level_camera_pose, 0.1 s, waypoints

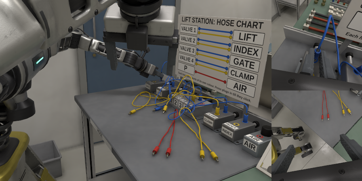R 11 113 472, 4 85 52, 99 5 -16, 100. L 128 348 1237, 74 49 46, 53 0 -85, 12. Base. Camera 431, 0 33 94, 100 0 0
R503528368504585552599505484100 L532587559574549546553500415012 B500500500

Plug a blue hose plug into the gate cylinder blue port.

L532589559573549546553502415000
